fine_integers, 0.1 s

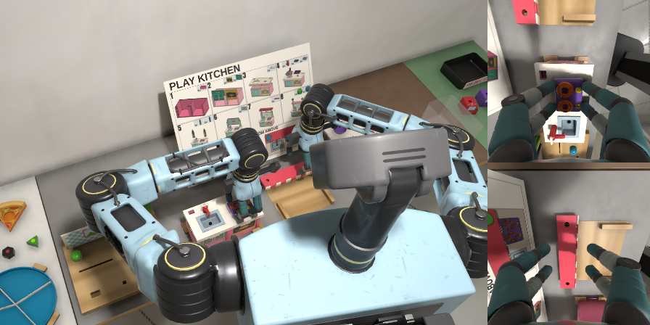R 521 -119 75, 0 0 -100, -96 -27 0, 51, tips 19 -34 131, 19 34 131, -19 34 131, -19 -34 131. L 386 76 101, 1 0 -100, -96 -28 -1, 37, tips 18 26 131, 19 -27 131, -19 -27 131, -19 26 131. Base. Camera -221 255 1109, 58 -16 -80, -18 -98 7
52138,-11897,7490,25065,-18916,-58,5143,1859,-3372,13104,1857,3392,13123,-1857,3402,13091,-1857,-3410,13126,38601,7592,10092,-25104,18800,-99,3683,1849,2615,13066,1857,-2688,13083,-1857,-2669,13102,-1857,2639,13068,0,0,0

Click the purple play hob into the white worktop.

52141,-11919,7473,25059,-18910,-60,5198,1859,-3395,13106,1857,3430,13126,-1857,3447,13074,-1857,-3465,13148,38573,7538,9552,-25102,18797,-113,2219,1849,1736,12878,1857,-1182,12716,-1857,-1178,12734,-1857,1197,12712,-21,10,1
